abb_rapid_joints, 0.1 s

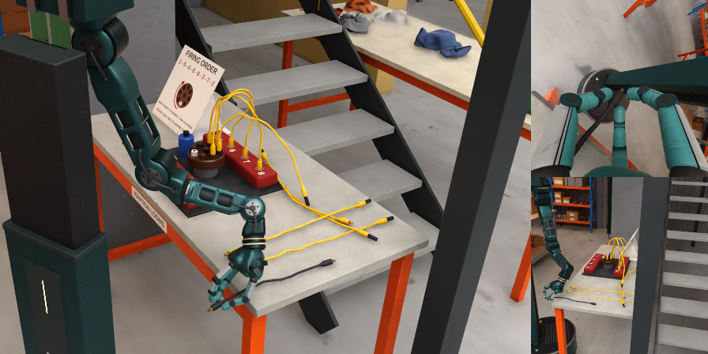R joints 69 15 64 -39 -71 -166, 69 -349 865, -60 29 -74, 5 94 33, 26, tips 0 -21 152, 18 11 152, -18 11 153. Torso joints 827. Base. Camera -1005 -1016 1952, 77 40 -50, 49 -87 6
MoveAbsJ [69.4,15.3,64.2,-38.9,-71.3,-165.9], vmax, fine, tool0;
g_MoveTo 26.0;
Set_thumb [0.0,-21.4,152.3];
Set_index [18.5,10.7,151.9];
Set_middle [-18.3,10.6,152.6];
Set_torso [827.3];
Set_base [0.0,0.0,0.0];

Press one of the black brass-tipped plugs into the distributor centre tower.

MoveAbsJ [69.4,15.4,63.9,-38.9,-71.0,-165.8], vmax, fine, tool0;
g_MoveTo 27.6;
Set_thumb [0.0,-21.8,152.5];
Set_index [18.5,10.9,152.1];
Set_middle [-18.6,10.6,152.7];
